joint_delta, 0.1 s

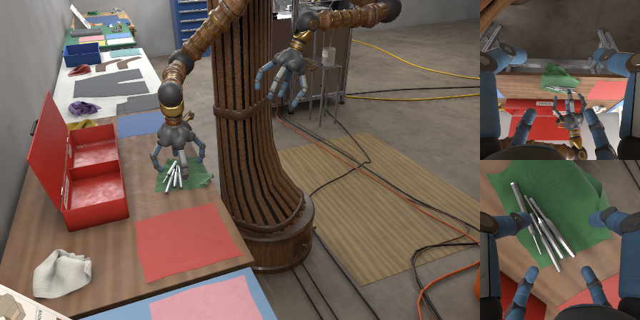R joints -11 -47 77 112 45 -103 -14, -32 -672 929, -9 10 -99, 75 -64 -13, 122, tips 0 -71 179, 71 0 179, 0 71 179, -71 0 179. L joints -9 73 -98 117 72 -65 -47, 197 -319 1110, -28 -34 -90, 95 4 -31, 139, tips 0 80 179, 79 0 179, 0 -79 179, -79 0 179. Torso joints 531. Base. Camera 715 -1546 1599, -42 75 -51, 88 47 -3

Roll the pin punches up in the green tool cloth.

R470502508469504496583499t500500500i501500500m500501500r499500500 L500499499499499501499501t500500500i500500500m500500500r500500500 T501 B500500500
